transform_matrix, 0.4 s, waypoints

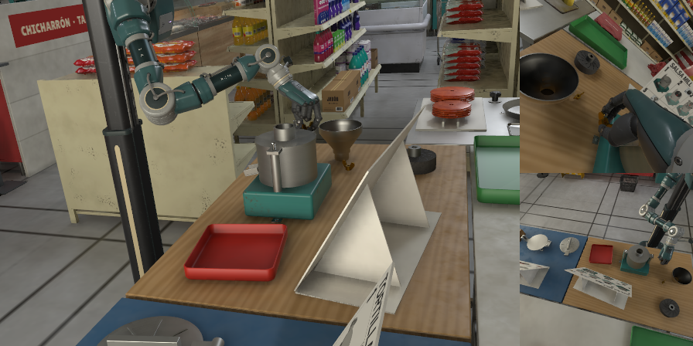R 558 -227 149, -1 0 -100, 95 -32 -1, 8, tips 15 36 123, 24 60 125, 6 59 124, -10 42 56, -22 42 51. Base. Camera 690 -1708 588, -17 92 -36, 98 15 -9
matrix: 0.317 0.948 -0.014 0.558 0.949 -0.317 0.002 -0.227 -0.003 -0.014 -1.000 0.149; gripper: 0.008; thumb: 0.015 0.036 0.123; index: 0.024 0.060 0.125; middle: 0.006 0.059 0.124; ring: -0.010 0.042 0.056; little: -0.022 0.042 0.051
base: 0.000 0.000 0.000

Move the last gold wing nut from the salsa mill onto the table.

matrix: 0.249 0.969 -0.009 0.562 0.969 -0.249 0.004 -0.210 0.001 -0.010 -1.000 0.059; gripper: 0.000; thumb: 0.016 0.052 0.118; index: 0.022 0.052 0.122; middle: 0.006 0.052 0.121; ring: -0.010 0.043 0.056; little: -0.021 0.041 0.052
